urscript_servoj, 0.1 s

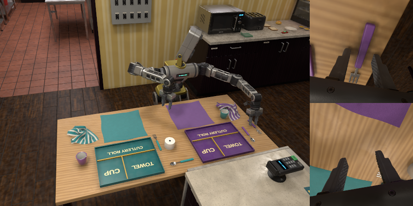R joints 139 48 -126 100 -59 89 -79, 424 -255 155, 0 0 -100, 86 51 0, 50. L joints 86 42 -78 52 80 -81 9, 624 380 17, 26 0 -97, 1 100 0, 38. Torso joints 290. Base. Camera 1708 -798 1178, -77 27 -58, 30 95 4
servoj([2.4327, 0.8365, -2.1950, 1.7442, -1.0337, 1.5598, -1.3816]) # right
rq_move(140) # right
servoj([1.5085, 0.7363, -1.3684, 0.9096, 1.3963, -1.4095, 0.1513]) # left
rq_move(166) # left
set_torso([0.290])
set_base([0.000, 0.000, 0.0000])

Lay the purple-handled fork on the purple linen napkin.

servoj([2.4153, 0.8612, -2.1762, 1.7427, -1.0527, 1.5729, -1.3689]) # right
servoj([1.5066, 0.7350, -1.3676, 0.9073, 1.3958, -1.4067, 0.1511]) # left
set_torso([0.289])
set_base([0.000, 0.000, -0.0003])
